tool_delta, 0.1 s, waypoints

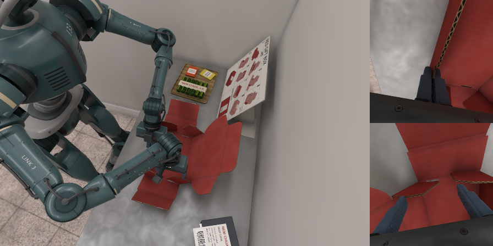R -11 817 340, 3 100 -1, -97 3 22, 85. L -99 851 451, -8 94 -34, 97 -1 -25, 3. Base. Camera 1658, 4 82 57, 100 -5 0

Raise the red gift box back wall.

R501535511496500500475 L503501507500501499497 B501500500
